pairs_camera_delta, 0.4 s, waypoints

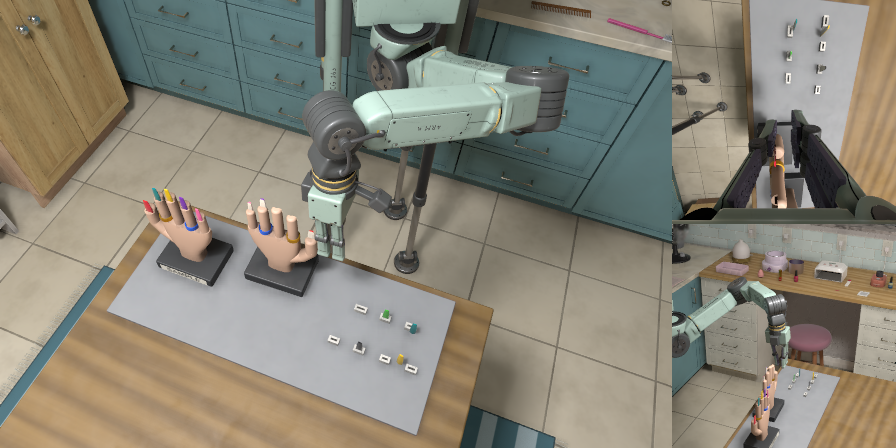R -3 31 887, 0 65 76, -33 71 -62, 18. Camera 919, 1 -57 -82

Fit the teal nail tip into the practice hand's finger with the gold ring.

position x=+104 y=+95 z=+19 rotation rx=-8.1 ry=+8.9 rz=-6.2
